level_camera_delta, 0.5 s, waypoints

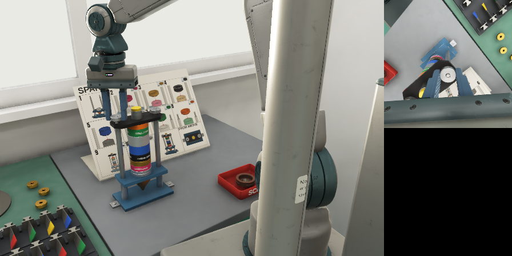R -191 286 775, 0 100 -1, -100 0 4, 27. Camera 541, -1 39 92, 100 1 0

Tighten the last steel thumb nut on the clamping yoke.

R501500500500545499473
